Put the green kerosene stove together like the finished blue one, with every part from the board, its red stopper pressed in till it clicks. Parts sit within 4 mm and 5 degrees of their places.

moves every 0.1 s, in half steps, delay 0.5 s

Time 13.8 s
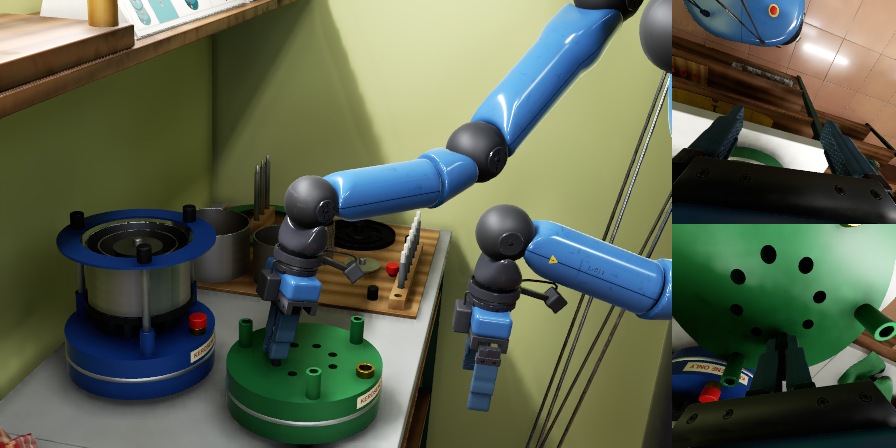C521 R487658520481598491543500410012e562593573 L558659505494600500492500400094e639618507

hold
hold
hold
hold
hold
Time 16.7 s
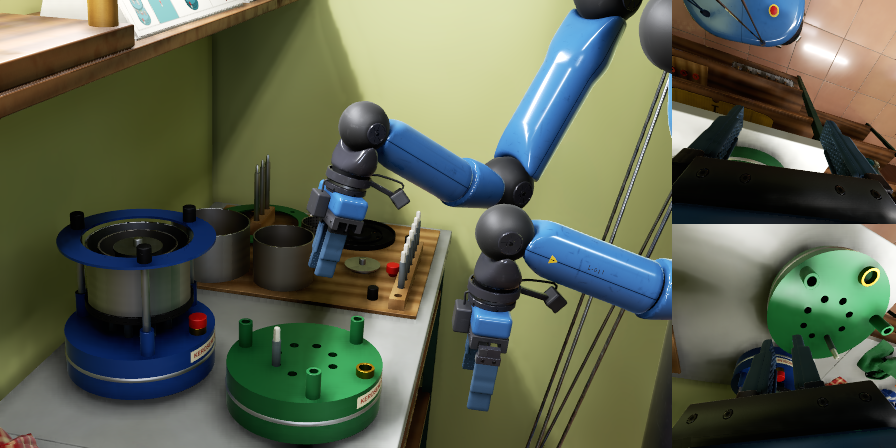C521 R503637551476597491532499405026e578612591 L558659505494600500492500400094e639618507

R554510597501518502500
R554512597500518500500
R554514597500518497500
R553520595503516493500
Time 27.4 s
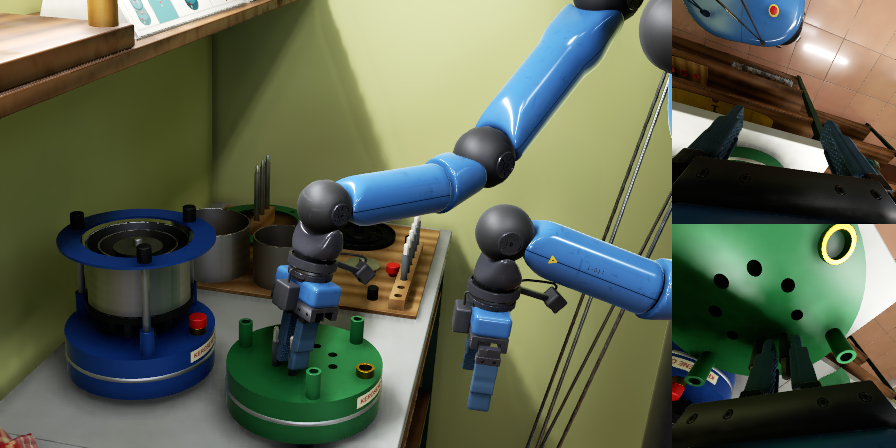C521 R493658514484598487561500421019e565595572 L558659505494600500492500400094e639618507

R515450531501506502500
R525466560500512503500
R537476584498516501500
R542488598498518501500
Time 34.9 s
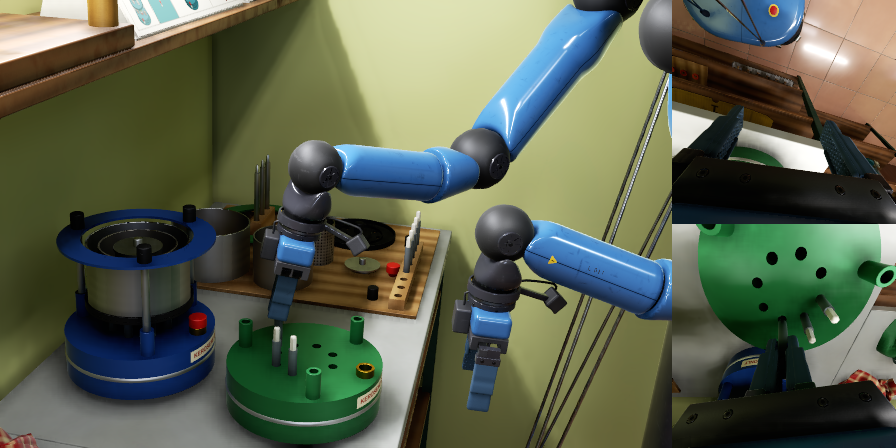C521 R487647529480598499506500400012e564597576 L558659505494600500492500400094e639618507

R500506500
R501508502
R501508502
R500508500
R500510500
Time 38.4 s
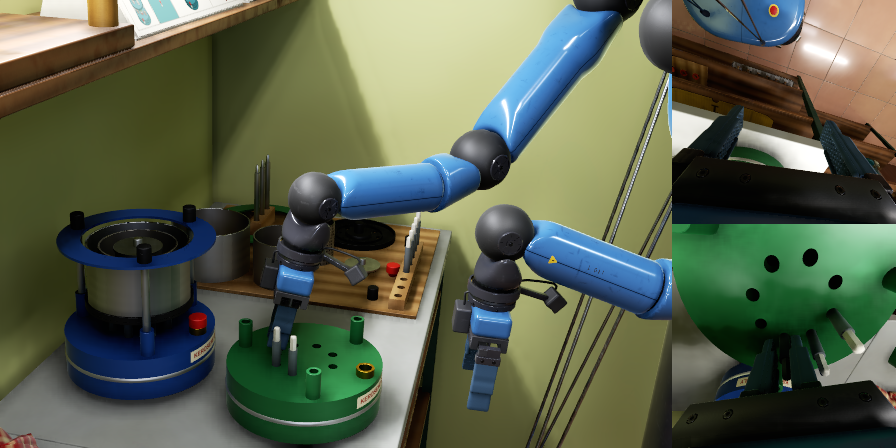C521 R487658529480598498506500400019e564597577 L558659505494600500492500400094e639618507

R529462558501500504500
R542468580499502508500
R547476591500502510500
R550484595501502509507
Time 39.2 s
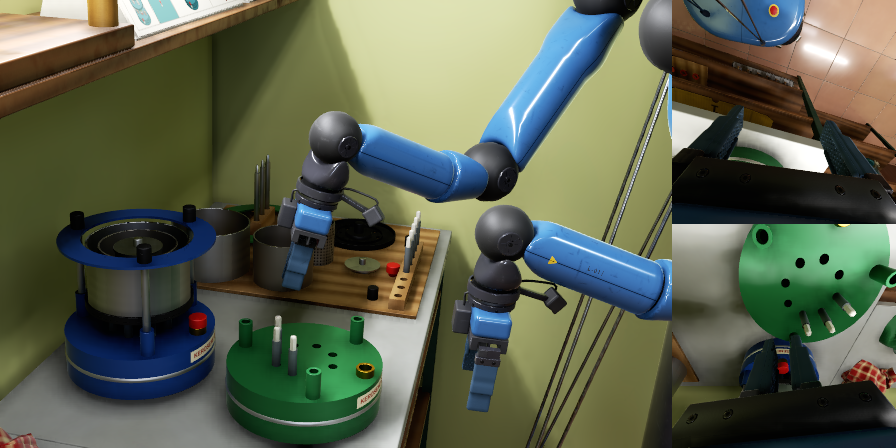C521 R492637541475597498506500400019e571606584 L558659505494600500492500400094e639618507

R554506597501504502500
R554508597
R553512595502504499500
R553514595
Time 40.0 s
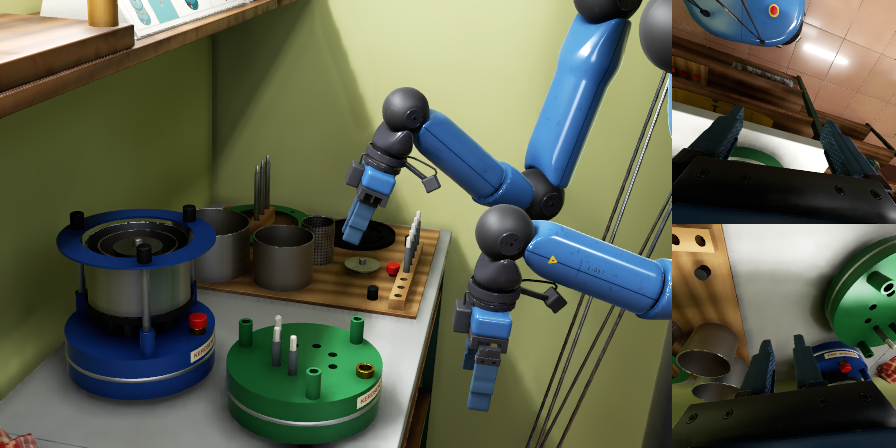C521 R515635582467594499502500400026e598622607 L558659505494600500492500400094e639618507

R551524594501502492500
R550528592501500492500
R544534584501500492500
R538538571501502492500
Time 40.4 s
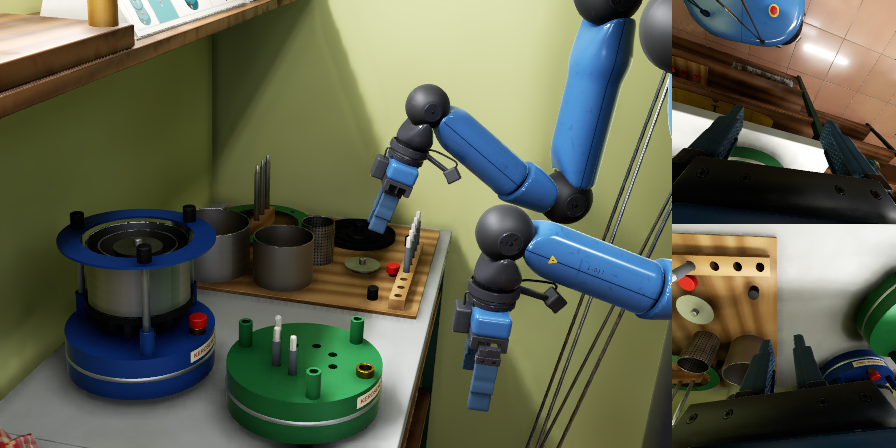C521 R528639606470595500500500400026e616624614 L558659505494600500492500400094e639618507

R525536546501502494500
R511528522500500497500
R503516508
hold
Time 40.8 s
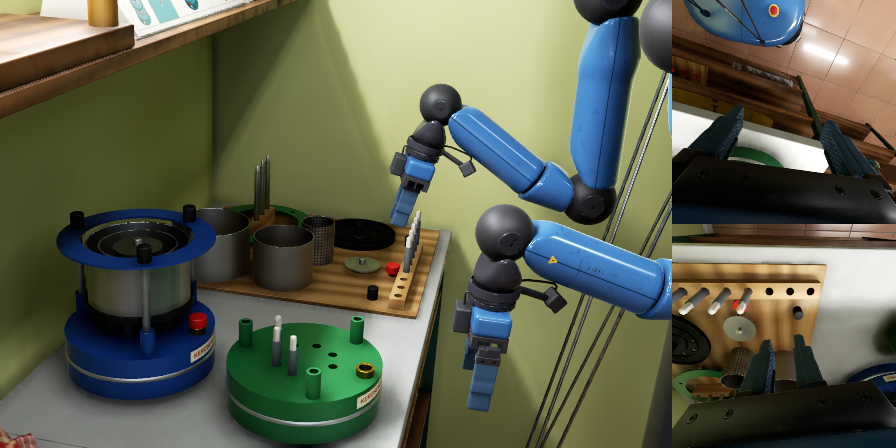C521 R538643623475597500499500400026e623623613 L558659505494600500492500400094e639618507

hold
hold
R501516502
R501536502502502499500
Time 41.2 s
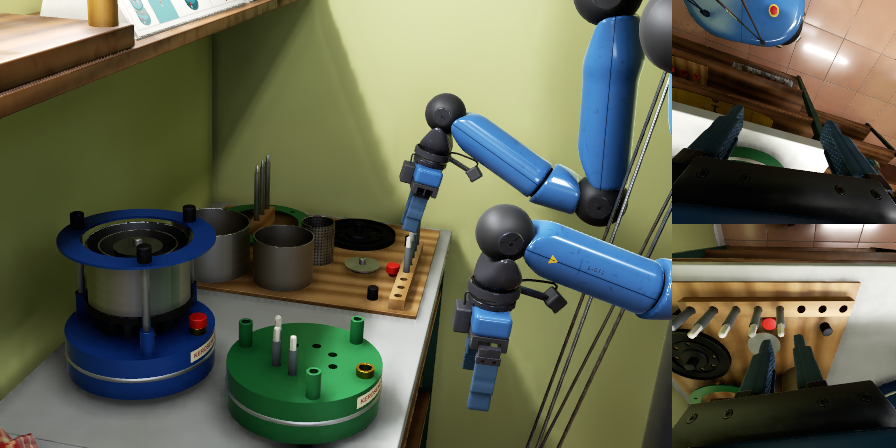C521 R544651634479598500499500400026e627623610 L558659505494600500492500400094e639618507

R501550502
R500556500500500500500
R500548500
R500534500
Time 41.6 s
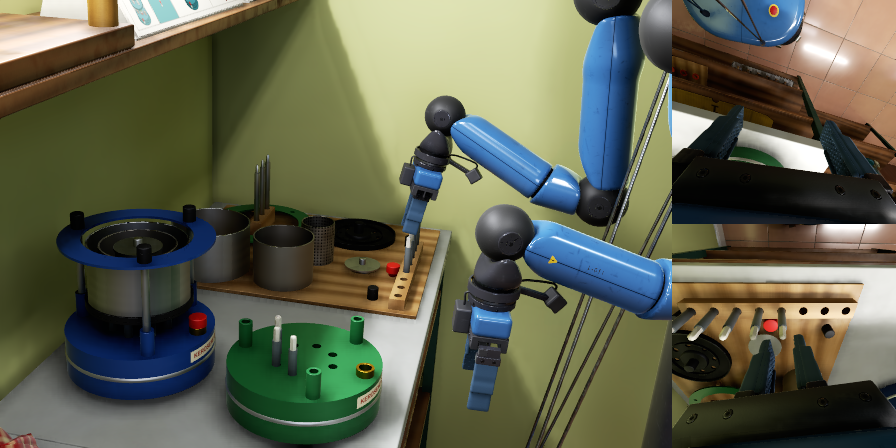C521 R544652634479598500499500400026e627623610 L558659505494600500492500400094e639618507

R500516500
R500504500
hold
R500500500500500500474
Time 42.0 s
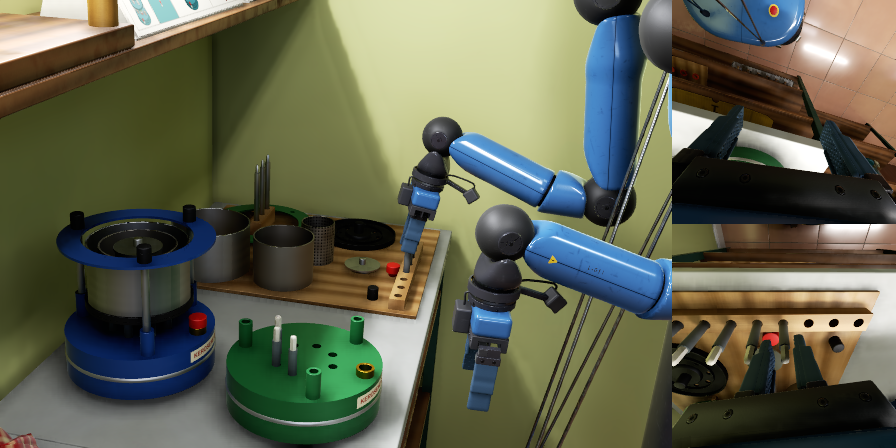C521 R544664635480598501498500400026e630623609 L558659505494600500492500400094e639618507

hold
hold
hold
hold
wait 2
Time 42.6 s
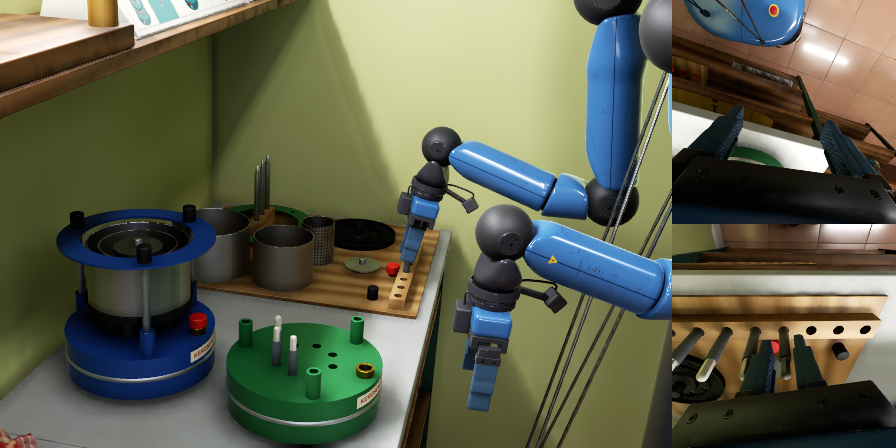C521 R544666635479598501498500400026e631622609 L558659505494600500492500400094e639618507

hold
R500480500
R500460500
R500444500
R498438494
R485446464499496498500
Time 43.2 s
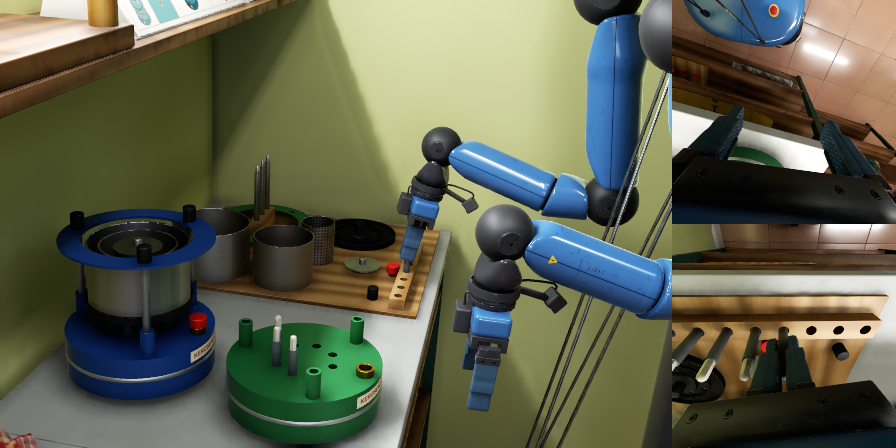C521 R544666635479598501498500400012e631622609 L558659505494600500492500400094e639618507

R469458431499492498500
R461472410500490500500
R457484401500488500500
R455490397498488501500
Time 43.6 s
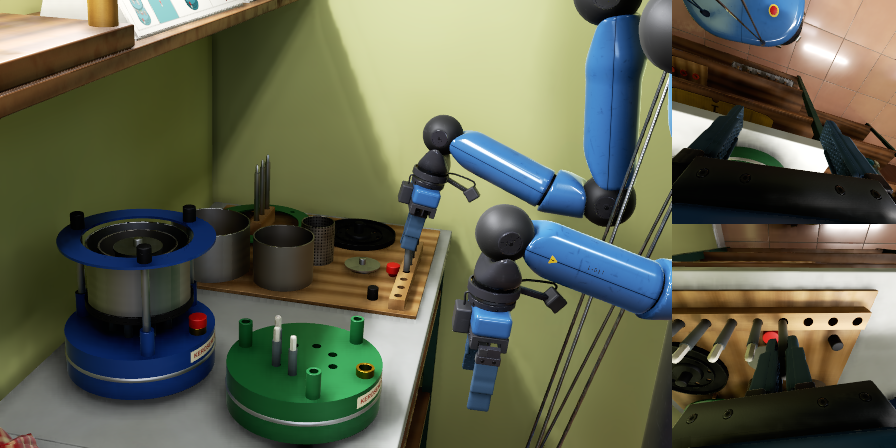C521 R544659635479598501498500400012e629623609 L558659505494600500492500400094e639618507

R455492397498488501500
R455494397497486500500
R456496399497486500500
R456494399498488501500
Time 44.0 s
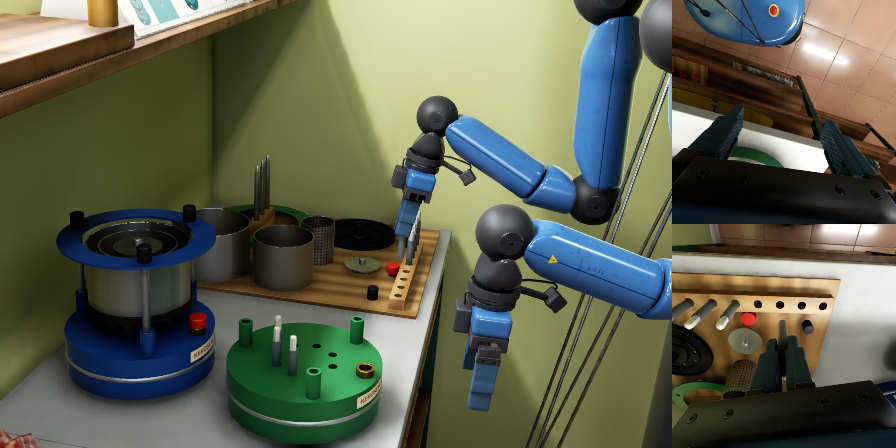C521 R539649622480598500503501400012e623623613 L558659505494600500492500400094e639618507

R457492398500488500500
R456490396500486500500
R457488398498486501500
R459486397498486501500
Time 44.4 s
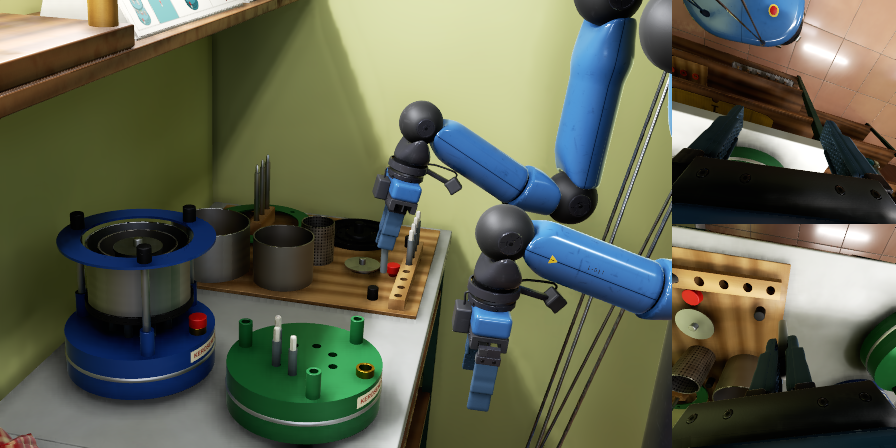C521 R529647599480598498512501401012e612624613 L558659505494600500492500400094e639618507

R459486397498486501500
R462484397497486500500
R466484397497484500500
R468486395500484500500
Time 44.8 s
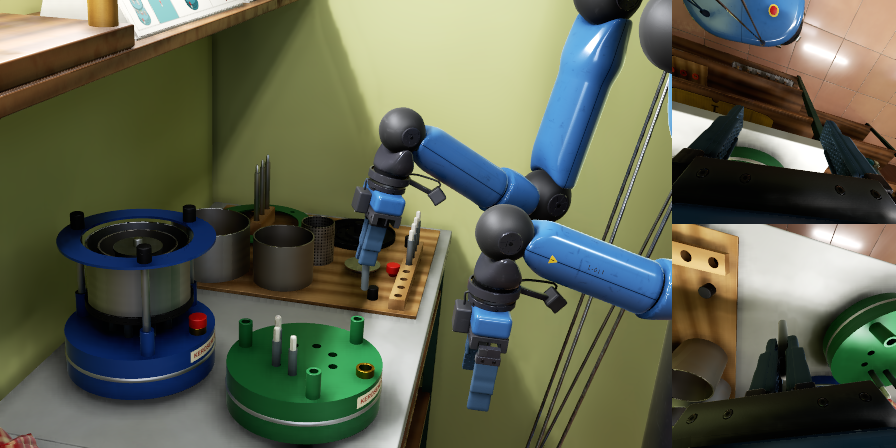C521 R518645574480598496523501403012e595621604 L558659505494600500492500400094e639618507

R469488394500486500500
R474494394498486501500
R478504396498486501500
R484518408498488501500
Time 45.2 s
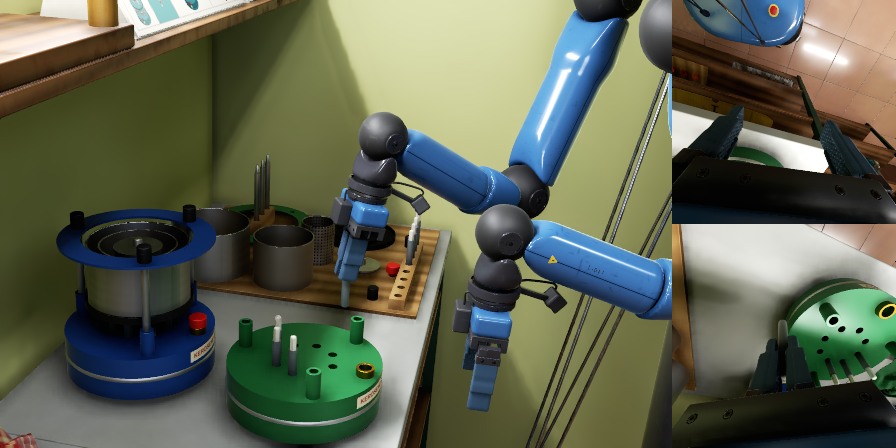C521 R511642554481598494532500405012e585616595 L558659505494600500492500400094e639618507

R490528426498490501500
R493530456
R496526483
R499516498
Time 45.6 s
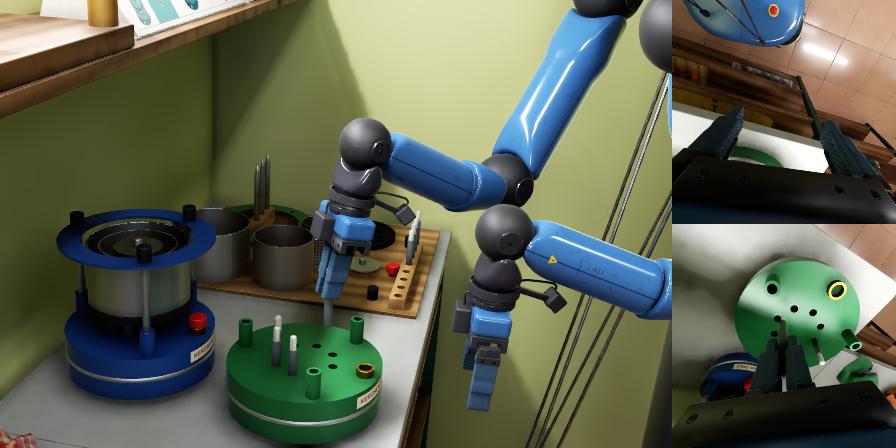C521 R504640531482598492542500409012e575608582 L558659505494600500492500400094e639618507

hold
hold
hold
hold
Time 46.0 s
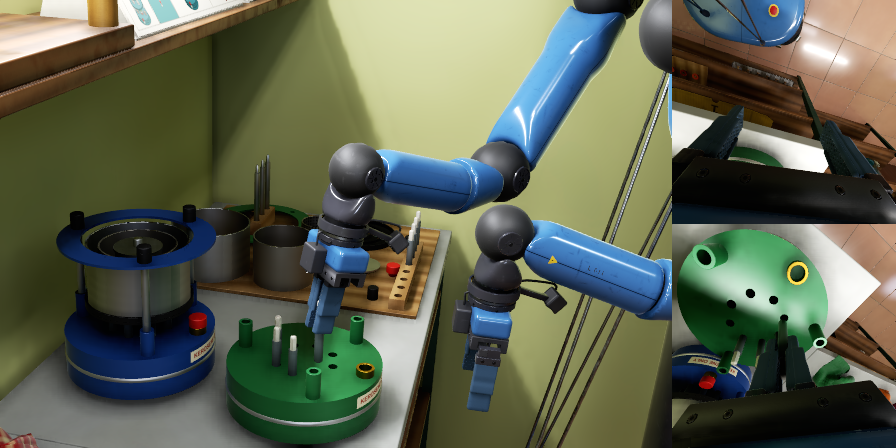C521 R502646514482598490548500413012e571601573 L558659505494600500492500400094e639618507

R498504501
R498506501
R498508501
R500508500
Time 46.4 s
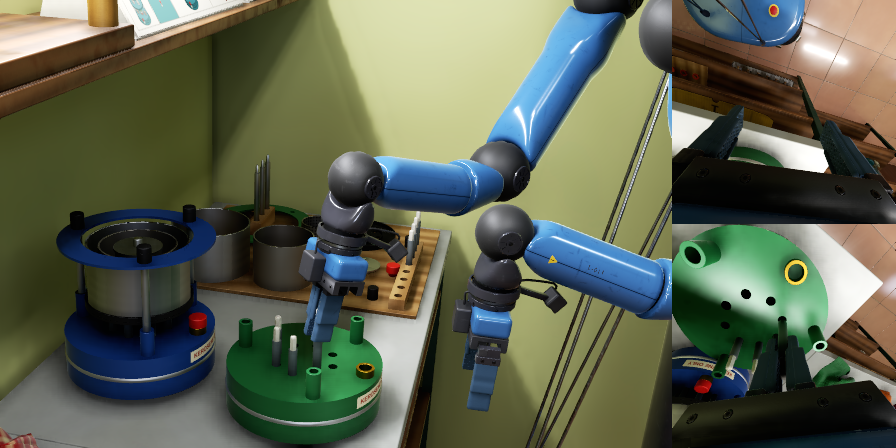C521 R502647514482598490548500412012e571601573 L558659505494600500492500400094e639618507

R500510500
R500510500
R500510500
R500512500
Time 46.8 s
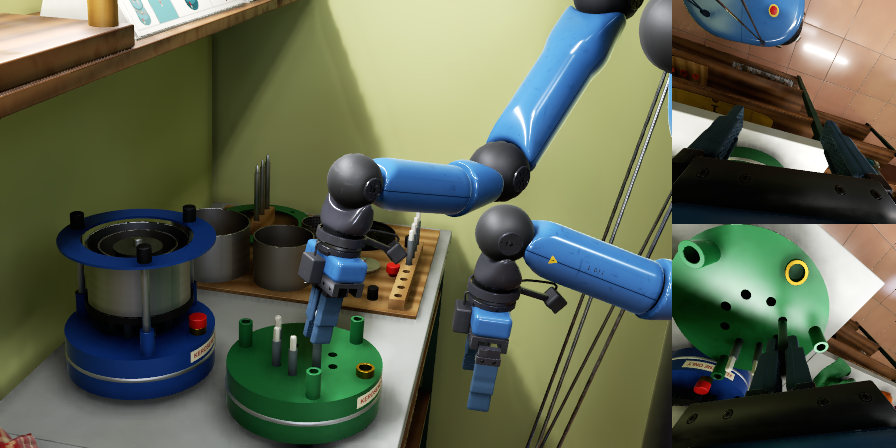C521 R502648514482598490548500412012e571601573 L558659505494600500492500400094e639618507

R500510500
R500510500
R500510500
R500510500
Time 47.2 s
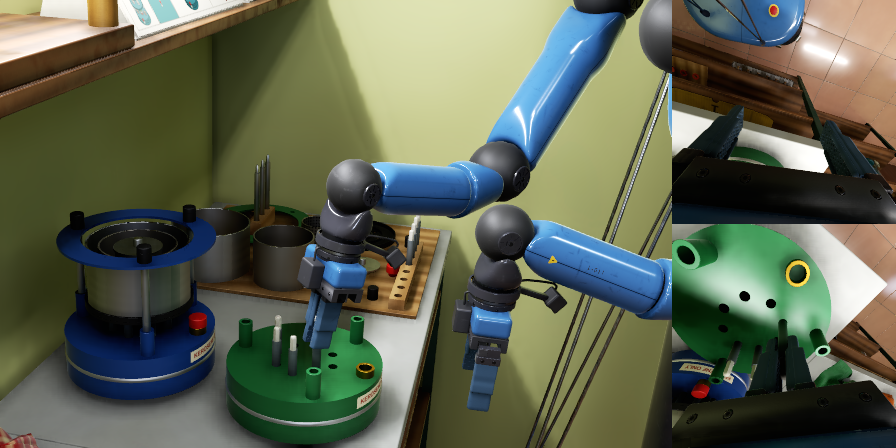C521 R502650514482598490548500412012e571601573 L558659505494600500492500400094e639618507

R500510500
R500510500
R500508500
R500508500
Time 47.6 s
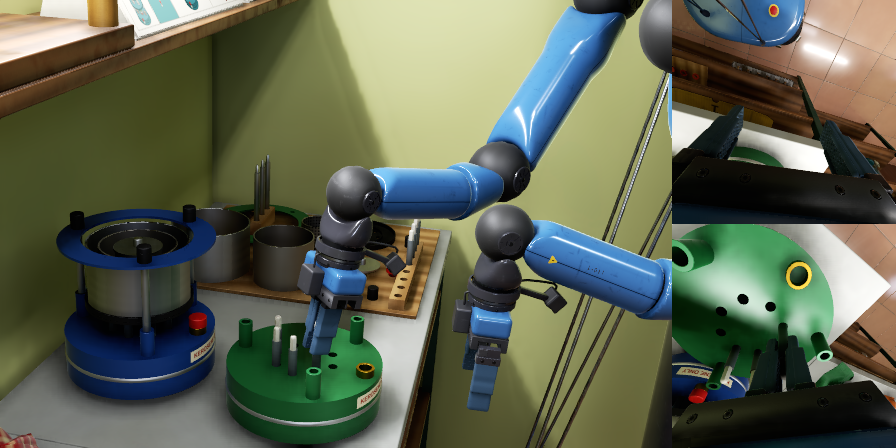C521 R502653514482598490548500412012e572601574 L558659505494600500492500400094e639618507

R500510500
R500510500
R501510502
R501510502
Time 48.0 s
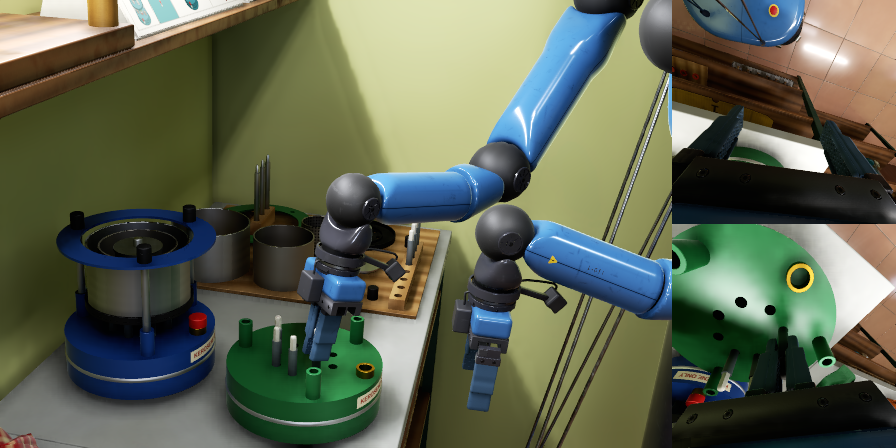C521 R502655514482598490548500412012e572601574 L558659505494600500492500400094e639618507

hold
hold
R500500500
hold
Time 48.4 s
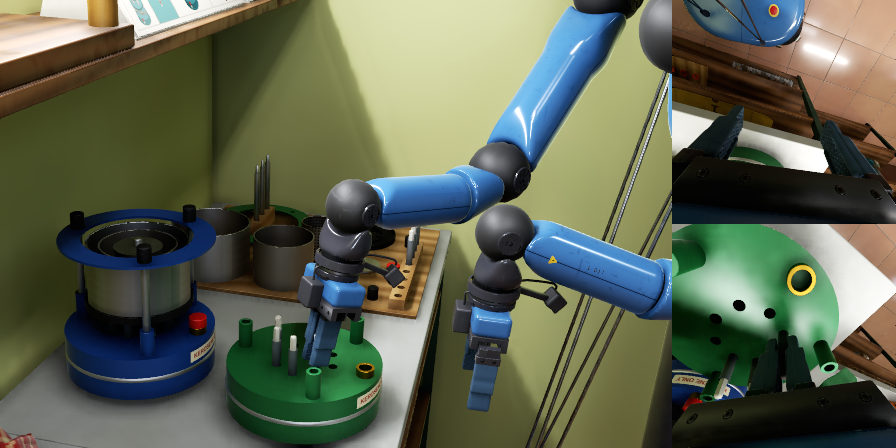C521 R502657514482598490548500412012e572601574 L558659505494600500492500400094e639618507

hold
hold
R500500500500500500510
R500500500500500500507
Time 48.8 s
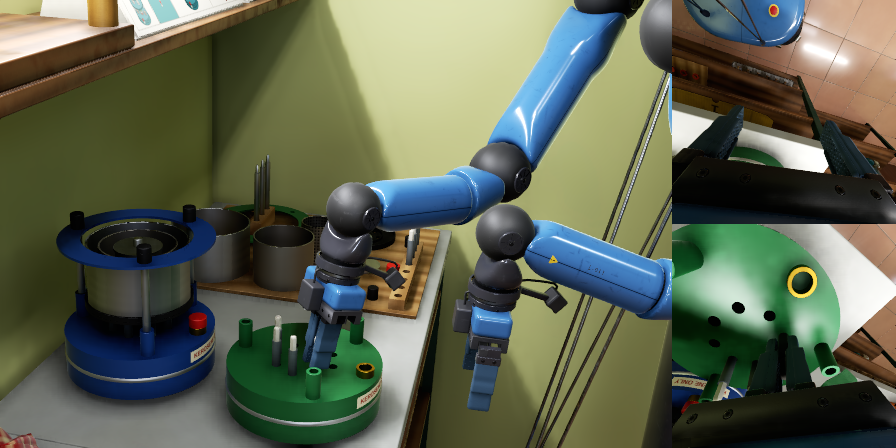C521 R502658514482598490548500412012e572602574 L558659505494600500492500400094e639618507

hold
hold
hold
hold
hold
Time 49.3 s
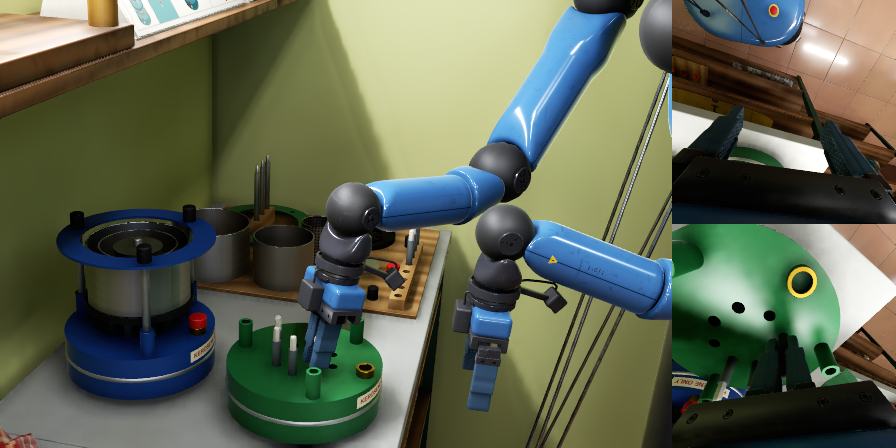C521 R502658514482598490548500412013e572601574 L558659505494600500492500400094e639618507

hold
hold
hold
R498500501
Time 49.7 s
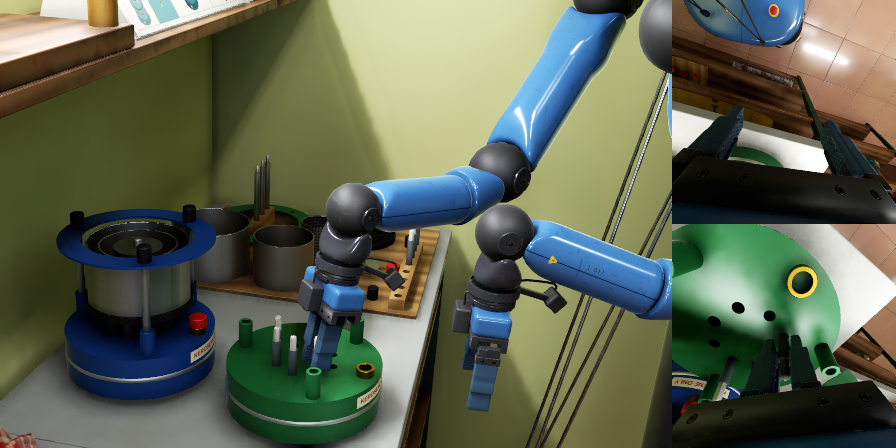C521 R502658514482598490548500412019e572601574 L558659505494600500492500400094e639618507

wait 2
R500498500
hold
R500486500
R500468500
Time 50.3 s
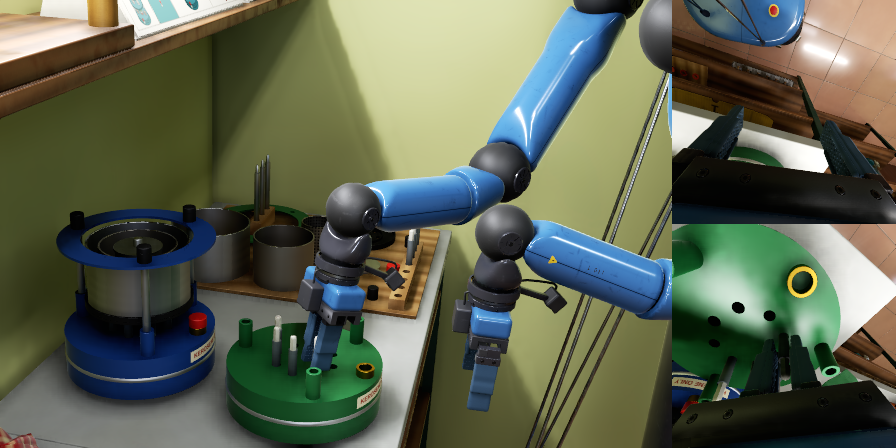C521 R502658515482598490548500412019e572601574 L558659505494600500492500400094e639618507

R500446500
R501428502
R505432514
R510448532500502500500
R521464561500506503500
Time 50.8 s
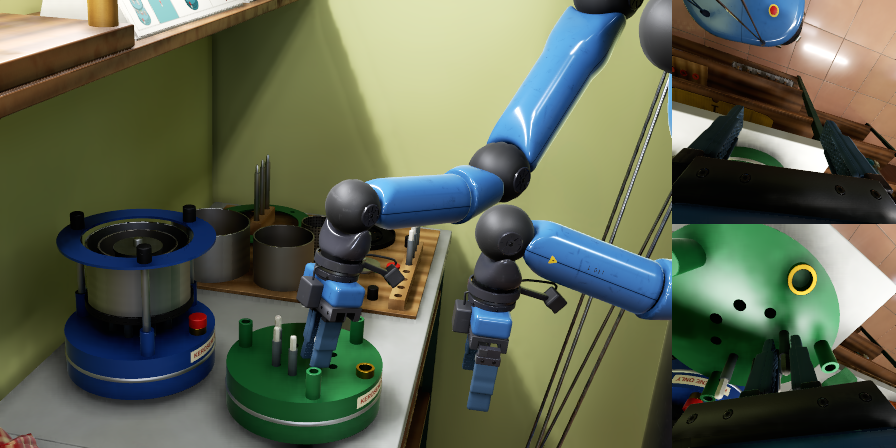C521 R501656515482598490548500412019e572601574 L558659505494600500492500400094e639618507

R528474585498510504500
R533486602498512504500
R533494606499512506500
R536500607499514506500
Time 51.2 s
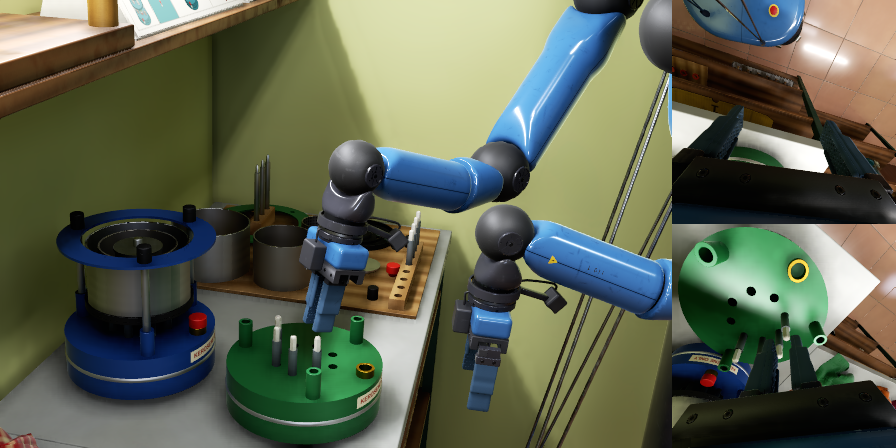C521 R502642517482598490548500412019e571601574 L558659505494600500492500400094e639618507

R537502604498514504507
R535502605500516503500
R535504605501516504500
R536504607501516504500
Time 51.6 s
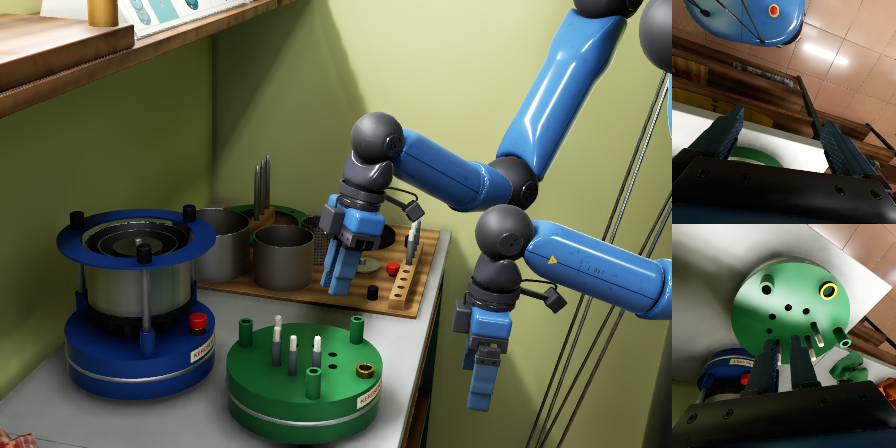C521 R508637535478597489542500409019e578610584 L558659505494600500492500400094e639618507

R536504607500516503500
R538504606501518502500
R538506606501518502500
R538506606500518500500
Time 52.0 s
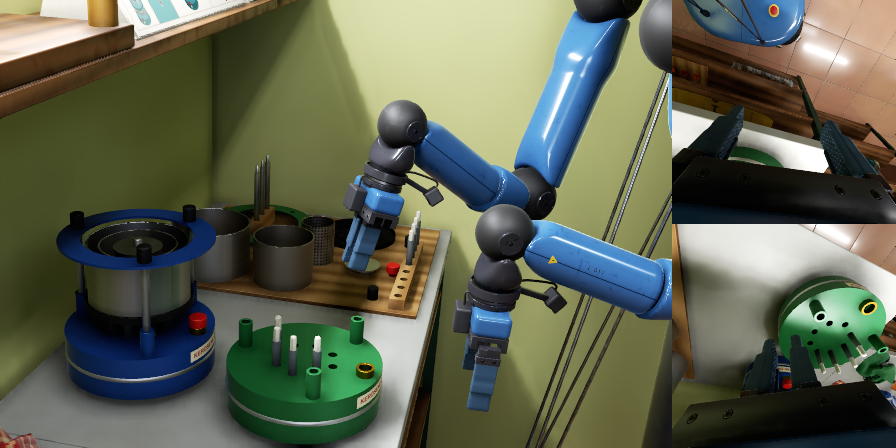C521 R516637558473596491531500405019e590619598 L558659505494600500492500400094e639618507

R538506606502518499500
R538508606502516496500
R536510607502516496500
R536514607502516496500
